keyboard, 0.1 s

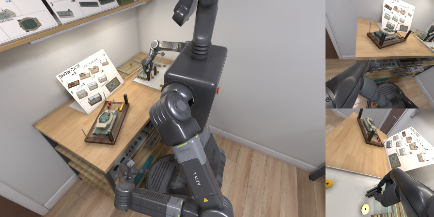R -116 720 1160, 0 100 0, -80 0 -60, 4, tips 15 33 124, 16 60 125, 6 44 66, -10 41 59, -20 38 54. L -123 750 364, 48 66 58, 86 -21 -46, 96, tips 15 12 123, 21 -106 124, 4 -106 125, -13 -107 122, -28 -104 102. Base. Camera 804, 0 70 71, 100 -1 0

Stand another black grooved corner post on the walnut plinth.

R> r3 s1 x4
